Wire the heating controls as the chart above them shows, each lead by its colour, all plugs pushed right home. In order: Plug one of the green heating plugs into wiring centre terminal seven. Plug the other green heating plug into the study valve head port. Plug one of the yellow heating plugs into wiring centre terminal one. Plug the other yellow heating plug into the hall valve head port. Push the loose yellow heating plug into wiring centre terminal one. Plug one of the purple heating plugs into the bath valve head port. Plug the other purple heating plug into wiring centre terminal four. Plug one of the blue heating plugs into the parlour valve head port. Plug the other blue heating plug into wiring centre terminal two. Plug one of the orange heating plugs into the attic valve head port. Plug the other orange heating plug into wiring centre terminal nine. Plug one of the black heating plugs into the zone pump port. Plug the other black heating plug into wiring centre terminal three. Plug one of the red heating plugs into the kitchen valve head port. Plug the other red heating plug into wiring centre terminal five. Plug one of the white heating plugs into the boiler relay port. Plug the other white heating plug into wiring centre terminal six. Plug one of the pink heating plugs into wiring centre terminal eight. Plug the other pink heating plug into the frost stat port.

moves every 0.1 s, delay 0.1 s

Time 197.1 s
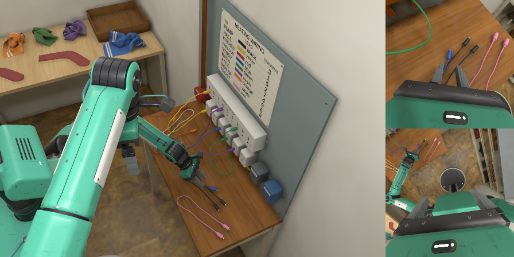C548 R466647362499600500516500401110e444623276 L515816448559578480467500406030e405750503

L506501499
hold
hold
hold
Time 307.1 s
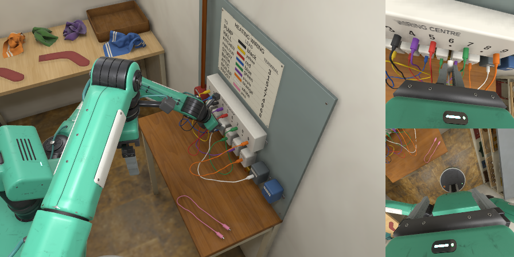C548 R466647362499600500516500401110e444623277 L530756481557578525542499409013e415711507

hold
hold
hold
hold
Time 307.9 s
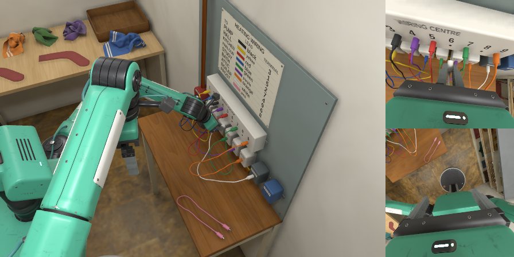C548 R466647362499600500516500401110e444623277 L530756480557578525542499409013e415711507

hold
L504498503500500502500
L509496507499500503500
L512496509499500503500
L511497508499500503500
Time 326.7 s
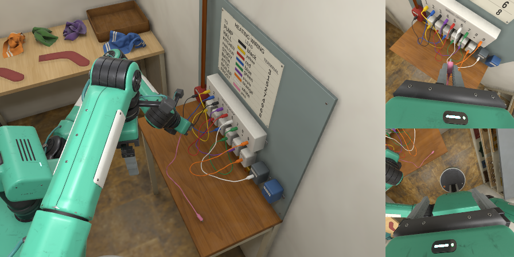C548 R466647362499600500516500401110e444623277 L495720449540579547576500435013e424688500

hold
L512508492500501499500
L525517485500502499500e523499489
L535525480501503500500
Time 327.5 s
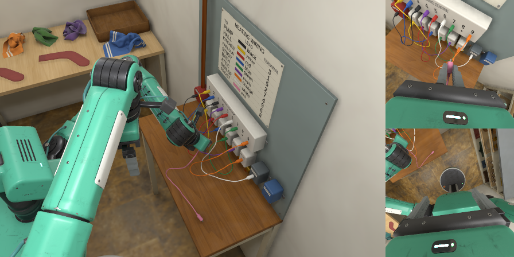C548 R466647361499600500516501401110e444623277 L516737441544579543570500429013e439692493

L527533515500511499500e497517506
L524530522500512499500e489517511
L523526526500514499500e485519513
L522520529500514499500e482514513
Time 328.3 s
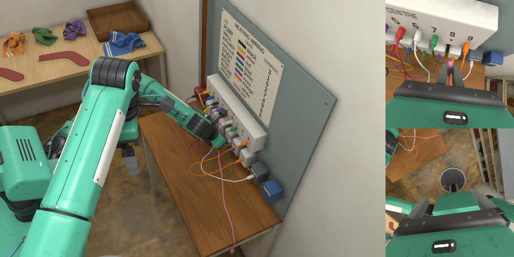C548 R466647362499600500516500401110e444623277 L538756460556579527543500410013e432703500

hold
hold
hold
hold
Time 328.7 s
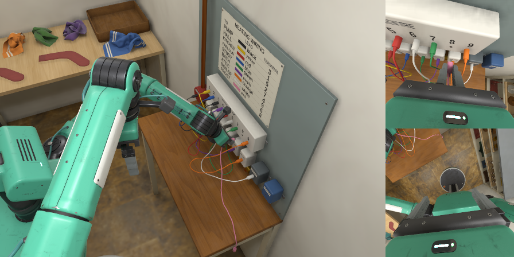C548 R466647362499600500516500401110e444623277 L539756461557578526542500409013e432703500

hold
hold
hold
hold
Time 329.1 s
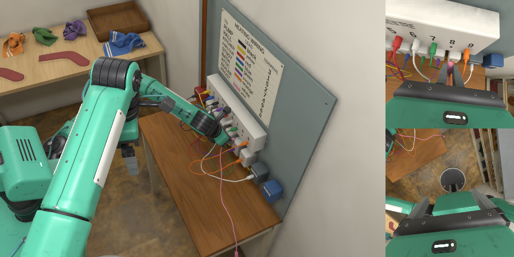C548 R466647362499600500516500401110e444623277 L539756461557578526542500409013e432703500

hold
hold
hold
hold
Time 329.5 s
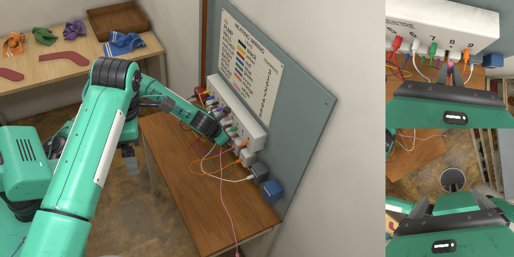C548 R466647362499600500516500401110e444623277 L539756461557578526542499409013e432703500

hold
hold
hold
hold
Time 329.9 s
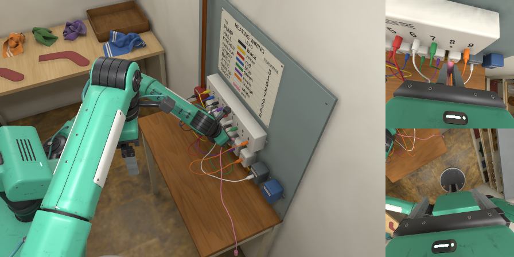C548 R466647362499600500516500401110e444623277 L539756461557578526542500409013e432703500

hold
hold
hold
hold
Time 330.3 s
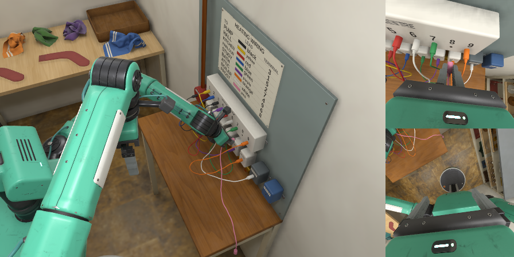C548 R466647362499600500516500401110e444623277 L539756461557578526542500409013e432703500

hold
hold
hold
hold
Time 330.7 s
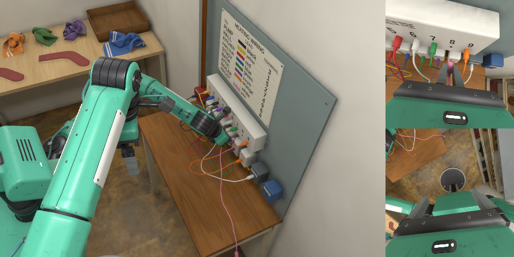C548 R466647362499600500516500401110e444623277 L539756461557578526542500409013e432703500

hold
hold
hold
hold
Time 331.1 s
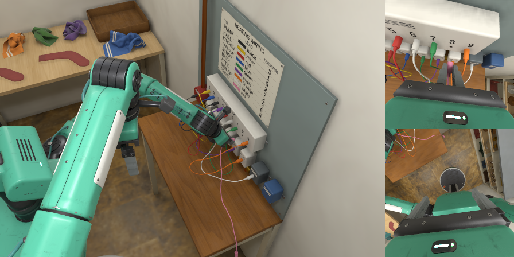C548 R466647362499600500516500401110e444623277 L539756461557578526542499409013e432703500

hold
hold
hold
L504498502499500502500
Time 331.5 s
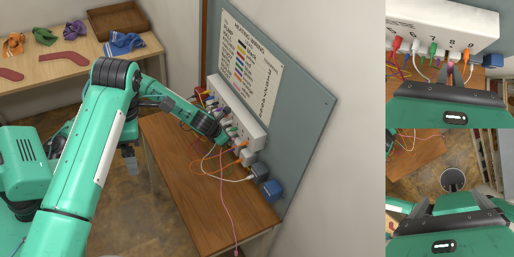C548 R466647362499600500516500401110e444623277 L539756461557578526542500409013e432703500

L510497506498500505500
L513497508498500505500
L512497508498500504500
L509498506
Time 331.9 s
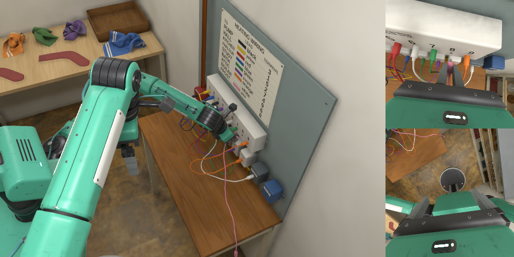C548 R466647362499600500516500401110e444623277 L544755465552582523542500409013e435703498

L507498504
L506498503
L507498502
L508499503
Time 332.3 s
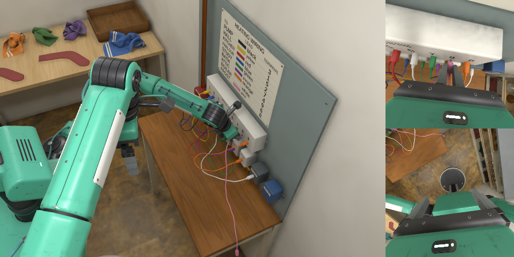C548 R466647362499600500516500401110e444623277 L547755466551583523541499409013e437703497

L510499504e506497496
L509501504502500497500
L507502503503500494500
hold
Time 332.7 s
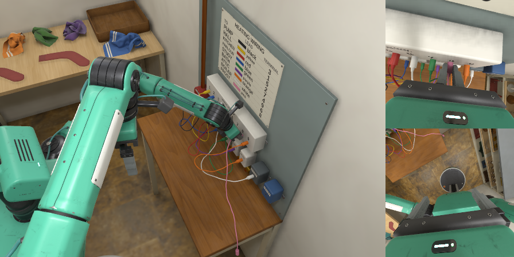C548 R466647362499600500516500401110e444623277 L548755467553581524542500409013e438702496

hold
hold
L501500500500500501500
L498499498499500503500
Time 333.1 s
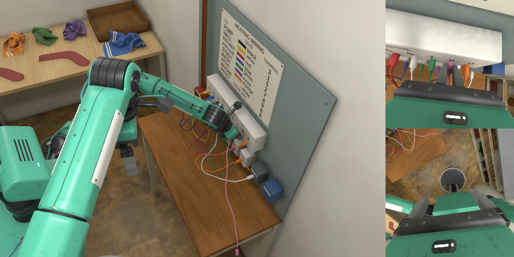C548 R466647362499600500516500401110e444623277 L548755467554581524541500409013e437702497

L497499498499500503500
hold
hold
hold
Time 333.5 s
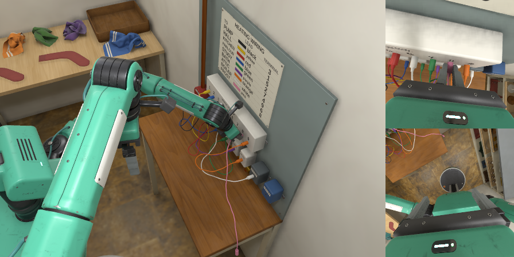C548 R466647362499600500516500401110e444623277 L548755467552582523541500409013e437702497

hold
hold
hold
hold
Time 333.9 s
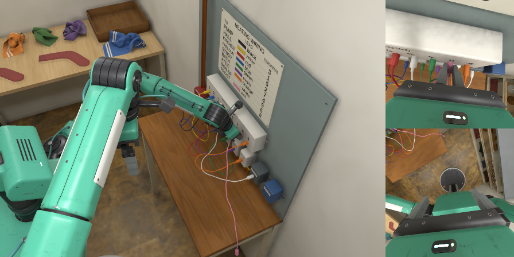C548 R466647362499600500516500401110e444623277 L548755467552582523541500409013e437702497

L499499498
L500500499499500501517
hold
hold
hold
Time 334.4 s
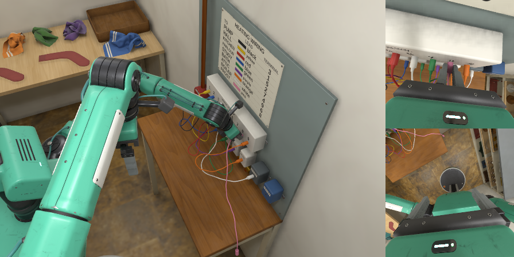C548 R466647362499600500516500401110e444623277 L548755467552582523541499409013e438702497

hold
hold
hold
hold
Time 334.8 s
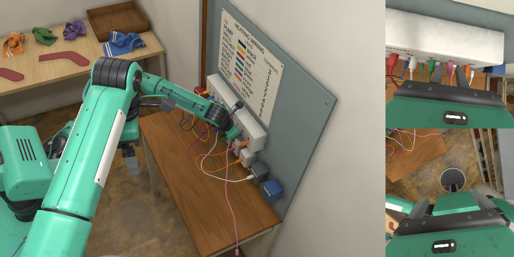C548 R466647362499600500516500401110e444623277 L549756467551583523541499409030e438702496

hold
L486490492
L473483484500502500500
L465481474500507500500
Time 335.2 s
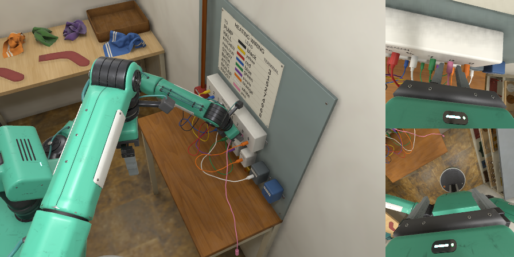C548 R466647362499600500516500401110e444623277 L547754466551583523542499409030e437702497

L463483466500512501500e482492508
L466488460500516502500
L471493457499518504500
L479499457499519505500
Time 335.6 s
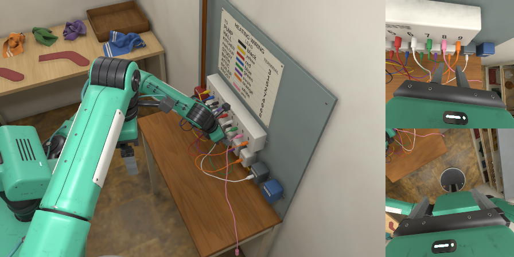C548 R466647362499600500516500401110e444623277 L531748451553583513524500403030e428699501

L486504458499519506500
L493509459499519508500
L497511460500519509500e523496487
L500513461501519509500
